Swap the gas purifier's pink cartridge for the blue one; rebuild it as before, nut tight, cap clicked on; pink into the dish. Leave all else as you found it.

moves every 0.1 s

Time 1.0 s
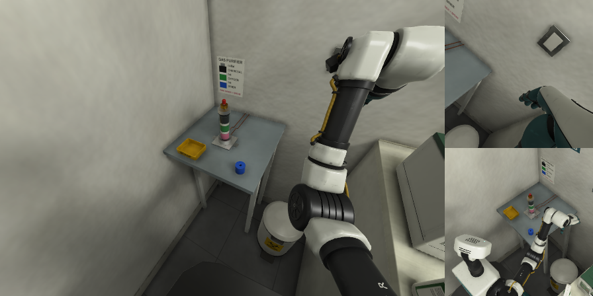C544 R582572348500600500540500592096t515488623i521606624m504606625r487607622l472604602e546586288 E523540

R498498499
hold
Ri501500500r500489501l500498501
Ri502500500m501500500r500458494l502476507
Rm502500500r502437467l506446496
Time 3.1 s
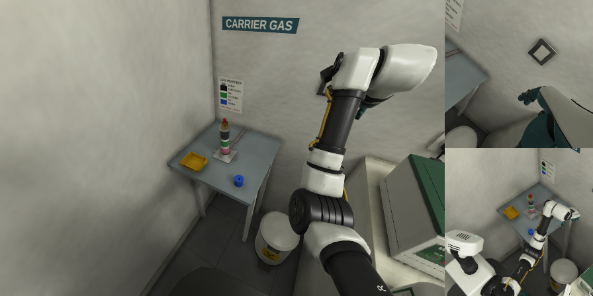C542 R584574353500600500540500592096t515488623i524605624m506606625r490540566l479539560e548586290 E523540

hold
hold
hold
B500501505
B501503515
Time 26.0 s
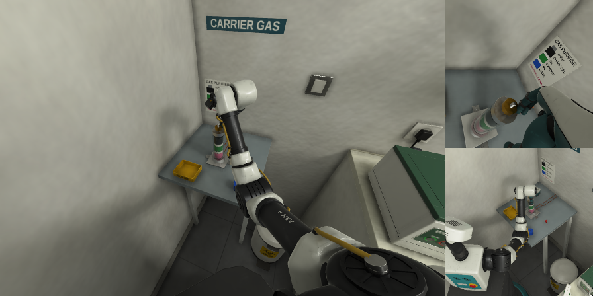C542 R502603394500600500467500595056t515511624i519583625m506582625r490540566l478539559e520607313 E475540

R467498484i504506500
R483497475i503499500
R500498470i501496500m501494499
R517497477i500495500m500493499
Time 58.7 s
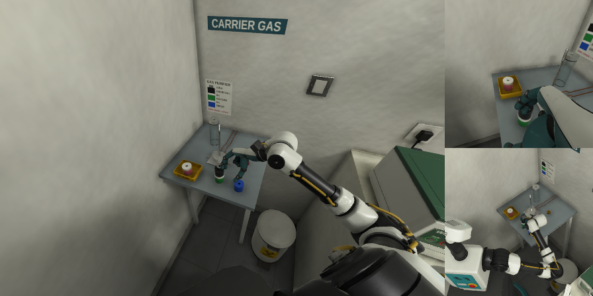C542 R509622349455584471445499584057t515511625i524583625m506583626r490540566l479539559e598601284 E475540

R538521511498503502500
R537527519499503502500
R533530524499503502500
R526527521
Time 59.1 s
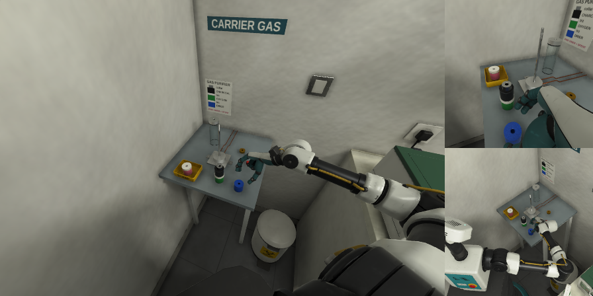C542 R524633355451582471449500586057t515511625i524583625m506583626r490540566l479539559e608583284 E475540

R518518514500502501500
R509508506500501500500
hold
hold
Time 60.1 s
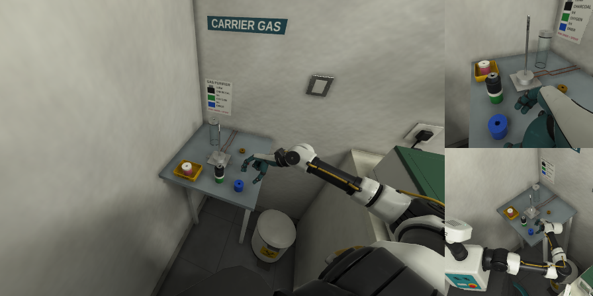C542 R530638359450582471450500587057t515511625i524583625m506583626r490540566l479539559e606588283 E475540

hold
hold
R495507499
R489516497
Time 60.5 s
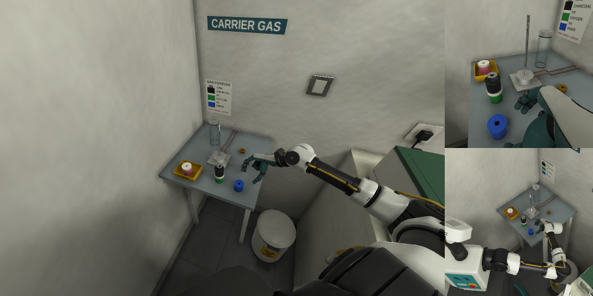C542 R530639359450582471450500587057t515511625i524583625m506583626r490540566l479539559e605590283 E475540

R482522494
R480521492
R480515491
R482507491
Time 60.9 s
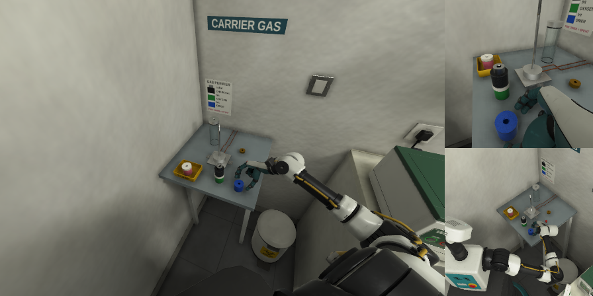C542 R522648357450582471450500586057t515511625i524583625m506583626r490540566l479539559e597607278 E475540

R489502494
R495500497
hold
hold
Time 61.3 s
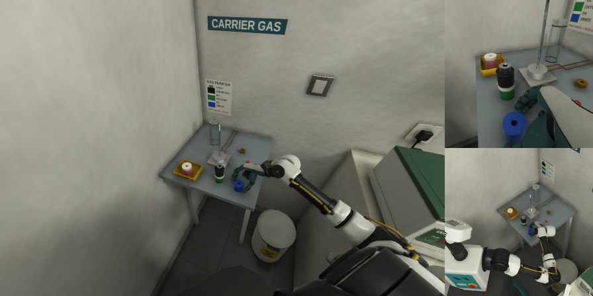C542 R520649355450582471450500587057t515511625i524583625m506583626r490540566l479539559e594610277 E475540

R498498499t500506500i500494500m500494500
R497499498t500512500i500488500m500488500
Rt500511500i500488500m500487500
Rt500510500i500495500m500494500
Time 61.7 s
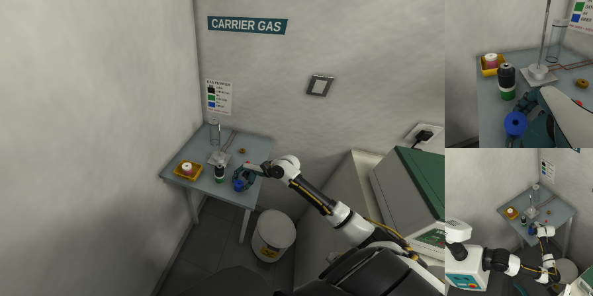C542 R519649355450582471450500587037t515520625i524572626m506572626r490540566l479539559e594610277 E475540

Rt500500499m500499499
Rt501507498i499497499m500496498r500500499l500500499
Rt501514496i499492498m500491497r500500497l500500497
R499496499t502520496i499490498m500490497
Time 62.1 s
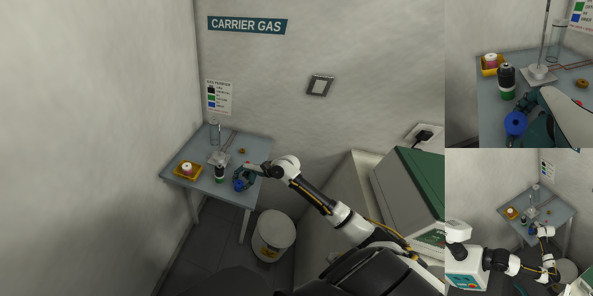C542 R519649355450582471450500587035t515521624i524571625m506571625r490540564l479539557e594610277 E475540

R499484500501500499500t501519496r500500497l501501497
R497469503501500498500t501520496i499490498m500490497r500500497
R493458512501501498500l501501498
R488453522500502499500r500500497l500500498
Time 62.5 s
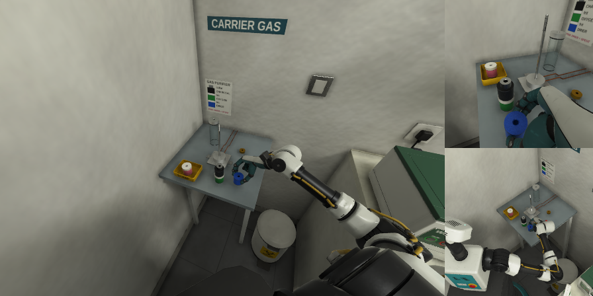C542 R518639357452583472450500587034t515522624i524571625m506571625r490540561l479540555e596606281 E475540

R484452529500503500500
R483451531500503500500r500501497l500500498
R483452530500503500500
R484452530500504500500
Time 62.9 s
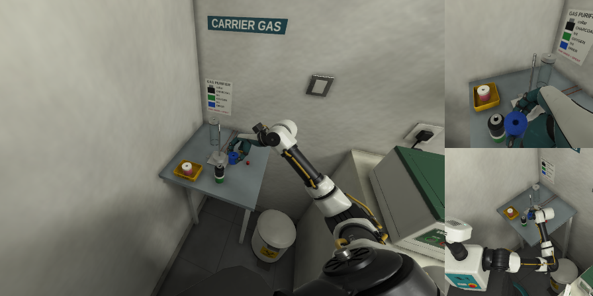C542 R512618370450583474454500589034t515522624i524571625m506571625r490541558l479540552e584610293 E475540

R484452530500504500500r500501498l500501499
R484452530501503500500
R483451530501503500500
R483452530500503500500r499502499l500501499
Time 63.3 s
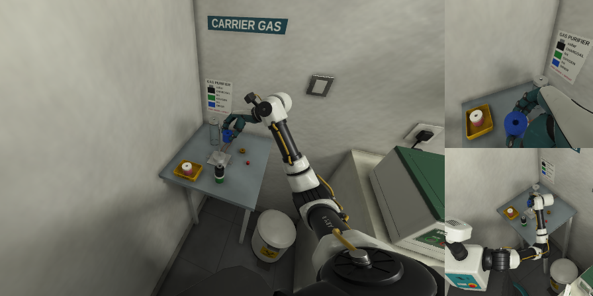C542 R505600383449583477459500591034t515522624i524571625m506571625r490542556l478541551e564608308 E475540

R483452530500504500500
R484455531501504500500
R485469529501504500500
R487487524501504500500
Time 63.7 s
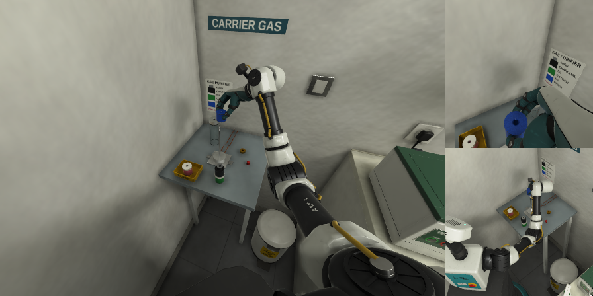C542 R500585396448583479463500593034t515522624i524571625m506571625r490543556l478542551e546597321 E475540

R491507513
R497518504501502500500
R500517499
hold
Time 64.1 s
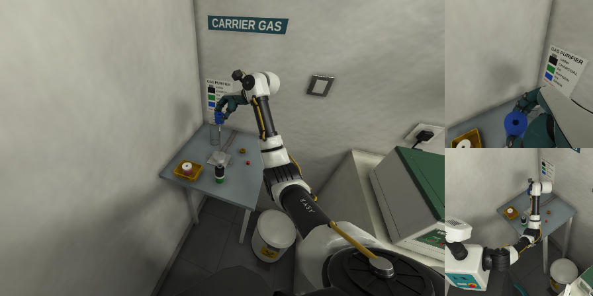C542 R498591398447583481465500594034t515522624i524571625m506571625r490543556l478542551e543598320 E475540

hold
hold
hold
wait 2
R500497498
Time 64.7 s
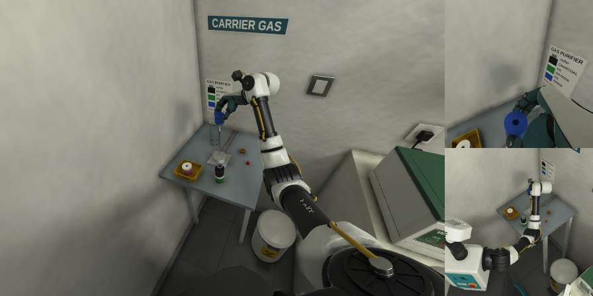C542 R498591398447583481465500594034t515522624i524571625m506571625r490543556l478542551e543599320 E475540

R500497497
hold
hold
Rt503519495
hold
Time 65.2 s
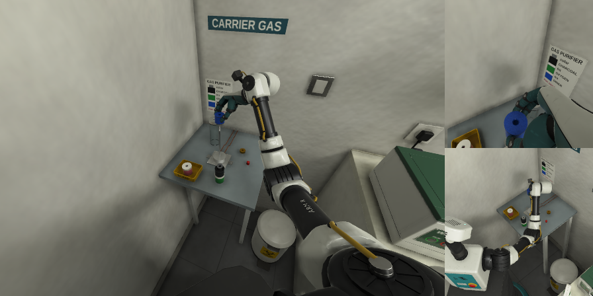C542 R498591398447583481465499594034t515522624i524571625m506571625r490543556l478542551e543599320 E475540

R499500499
R499504498499501500500
R499506498
R500506498
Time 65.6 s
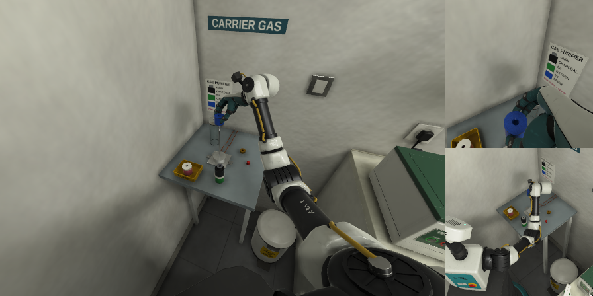C542 R498592398447583481466500594034t516521624i524571625m506571625r490543556l478542551e543600320 E475540

R500506498
R500506498
R499504499
hold
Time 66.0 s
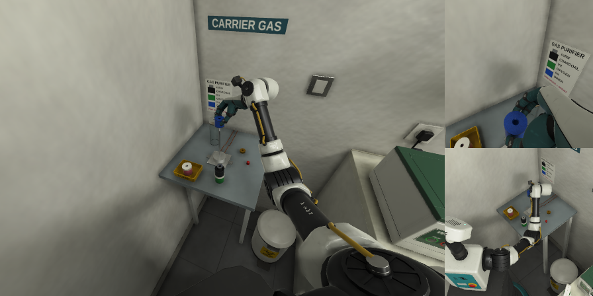C542 R498596398447583481466500594034t516521624i524571625m506571625r490543556l478542551e544601319 E475540

Rt501519495
hold
hold
R500511498
R500526498
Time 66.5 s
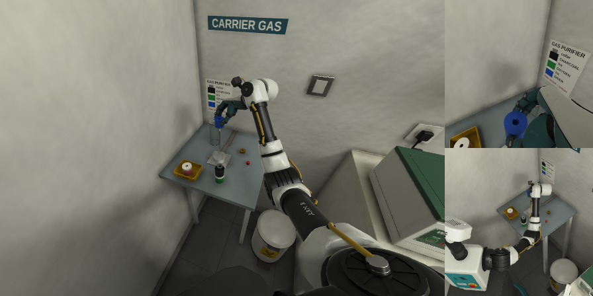C542 R498597398447583481466500594034t516521624i524571625m506571625r490543556l478542551e544602318 E475540

R500540498
R499544499
R499547498
R499548498
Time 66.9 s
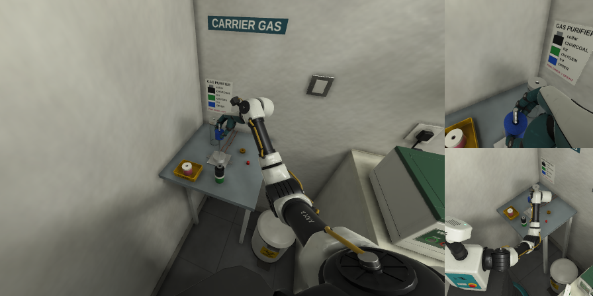C542 R498615398447583480466501594034t516521624i524571625m506571625r490543556l478542551e546609313 E475540

R500548498
R499547499
R499541499
R499534498t500519496
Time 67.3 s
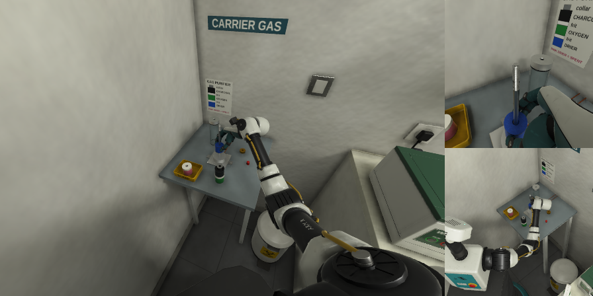C542 R498632398447583480466501594034t516521624i524571625m506571625r490543556l478542551e545614308 E475540

R500523498
R500515498
R500505499
hold
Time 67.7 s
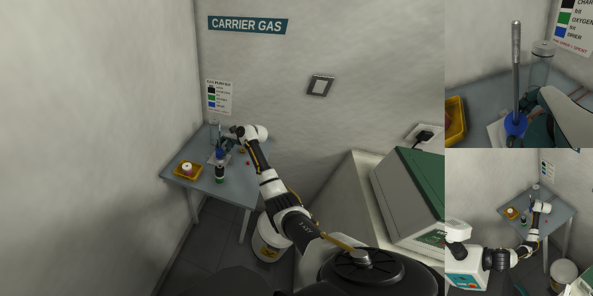C542 R498642398447583481466500594034t514521624i524570625m506571625r490543556l478542551e545616306 E475540

hold
Rt501510498i499495499m500495499
R499498499t500499500i500499500m500499500
Rt500498500i500502500m500502500
Rt500496500i500504500m500504500
Rt500491500i500511500m500511500r500499502l500499501
Rt500491500i500511500m500511500r501496504l501497503
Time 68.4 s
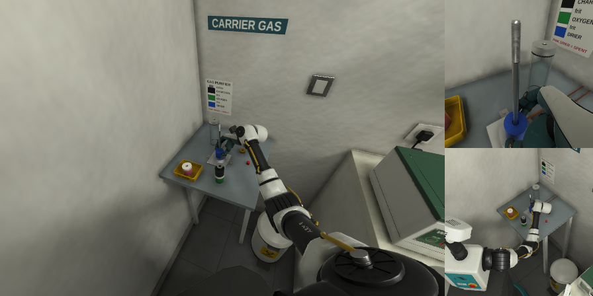C542 R498642398447583481466501594046t514516624i524576625m506577626r490543556l478542551e545616306 E475540

Rt500494500m500507500r500499505l500499504
R501497499r500499503l500499503
R512494503r500501505l501499505
R523490505t501500500
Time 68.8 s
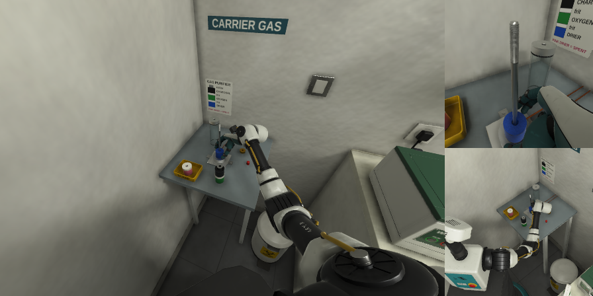C542 R500641399447583481466501594059t514510624i524584625m506583625r490541562l478539556e546615307 E475540

R530482497500498499500l501500504
R529476483501497499500r500500502
R521472467502495498500
R511472456501495498500r500499501
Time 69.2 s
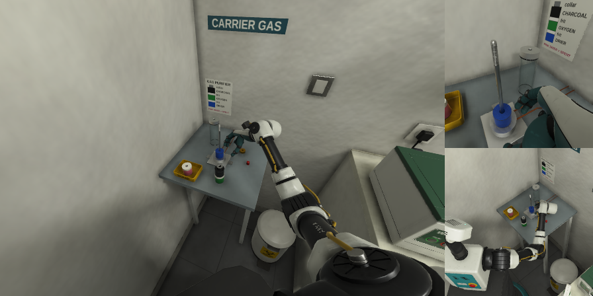C542 R510635395449583480464500593059t515510624i524584625m506583625r490541565l479539560e559615304 E475540

R502472450501494497500
R495474450501493497500
R485478453501493497500
R474481456501493498500
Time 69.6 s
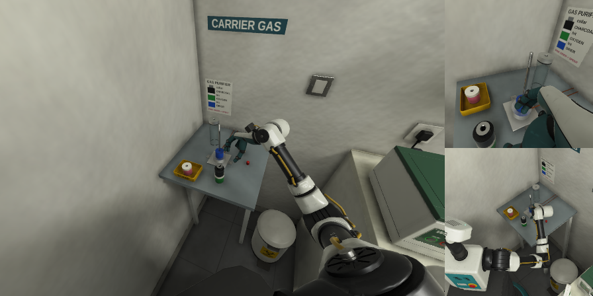C542 R509624374455586478455500589059t515510624i524584625m506583625r490540566l479539560e572616296 E475540

R462488464501493498500
R454495474501493497500
R447502488502493497500
R446507501502493497500
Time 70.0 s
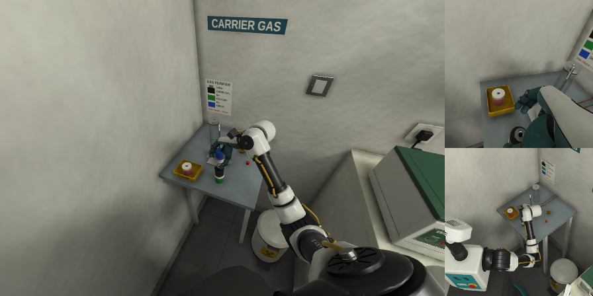C542 R493622364460588476447499585059t515510624i524584625m506583625r490540566l479539560e552625294 E475540

R450511514501493497500
R455514524501494497500
R461515531502494497500
R466515532502495498500
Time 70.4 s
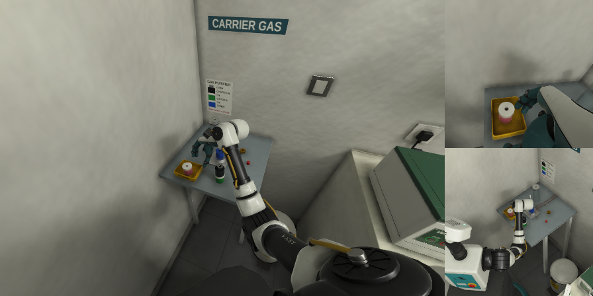C542 R475628372466590473439501580059t515510624i524584625m506583625r490540566l479539560e526622299 E475540

R472512528502496498500
R479509520502497498500
R489504511
hold
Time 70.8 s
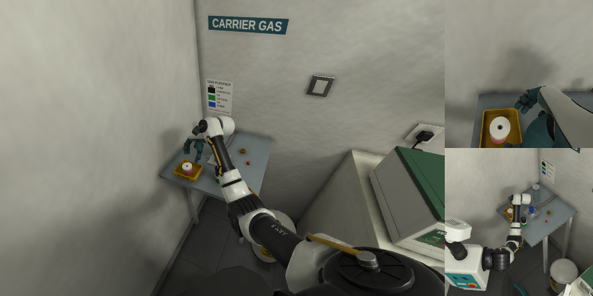C542 R466632381470591473435501576059t515510624i524584625m506583625r490540566l479539560e517615304 E475540

hold
R500498499
hold
R499503499
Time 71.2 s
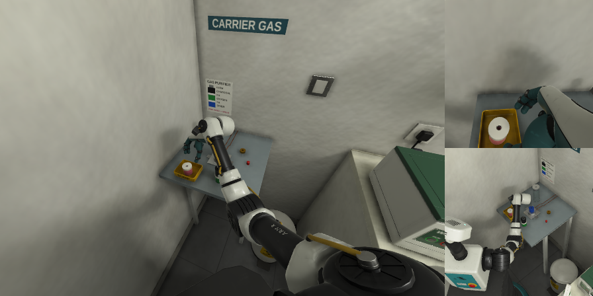C542 R466632381469591474436501577059t515510624i524584625m506583625r490540566l479539560e517615304 E475540

R499512498
R497521495
R493524492
R489520489
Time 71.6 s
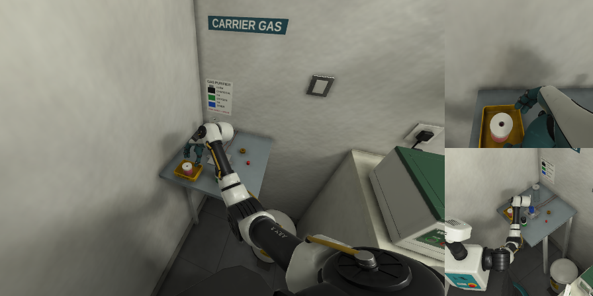C542 R465640380469591473436501577059t515510624i524584625m506583625r490540566l479539560e517617301 E475540

R486512487
R488504489
hold
hold
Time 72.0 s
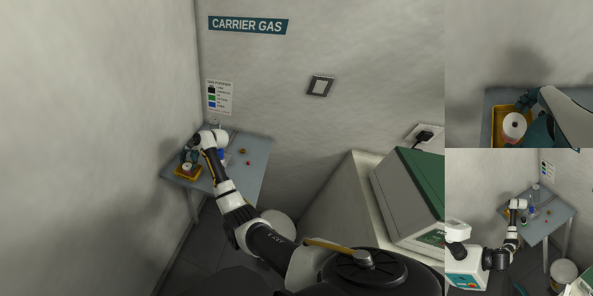C542 R461643377469591474436501577059t515510624i524584625m506583625r490540566l479539560e514619298 E475540

hold
hold
hold
R498498498t500512500i500488500m500488500
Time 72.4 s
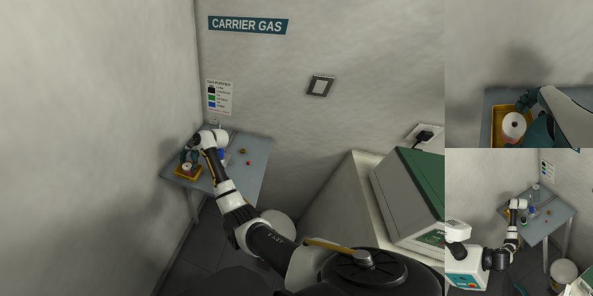C542 R461643377469591474436501577059t515510624i524584625m506583625r490540566l479539560e514619298 E475540

R498499498
R498499498t500511500i499490500m500493500
Rt500503499i499499499m500499499l500500499
Rt500507498i499498499m500497498r500500498l500500498
